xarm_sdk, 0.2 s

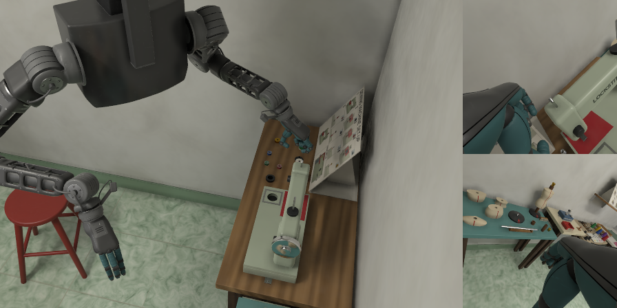R 373 -258 269, 0 0 -100, 100 -1 0, 96, tips 15 -12 123, 21 106 124, 4 106 125, -13 107 122. L 277 457 264, 0 0 -100, -84 -54 0, 28, tips 16 -17 107, 16 -77 107, 6 -44 75, -10 -40 66. Base. Camera 1165 -375 1355, -62 39 -68, 52 85 2
right.set_servo_cartesian([373.3, -257.7, 269.2, -179.9, -0.1, 89.6])
right.set_gripper_position(850)
right.move_thumb(15.0, -12.0, 123.1)
right.move_index(21.1, 105.7, 124.2)
right.move_middle(4.0, 106.3, 125.3)
right.move_ring(-12.5, 106.7, 121.6)
left.set_servo_cartesian([276.6, 456.9, 263.6, -180.0, -0.1, -57.2])
left.set_gripper_position(249)
left.move_thumb(16.0, -17.1, 106.6)
left.move_index(16.1, -76.9, 107.4)
left.move_middle(6.1, -43.6, 74.7)
left.move_ring(-9.9, -40.3, 66.5)
base.move(0.0, 0.0, 0.0)

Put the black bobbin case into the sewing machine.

right.set_servo_cartesian([373.2, -258.1, 269.2, -179.9, -0.1, 89.6])
left.set_servo_cartesian([246.1, 459.9, 214.6, -179.9, -0.1, -47.5])
left.set_gripper_position(248)
left.move_thumb(15.9, -17.0, 106.4)
left.move_index(16.1, -76.6, 107.5)
left.move_middle(6.3, -43.2, 74.6)
left.move_ring(-10.1, -40.0, 65.9)
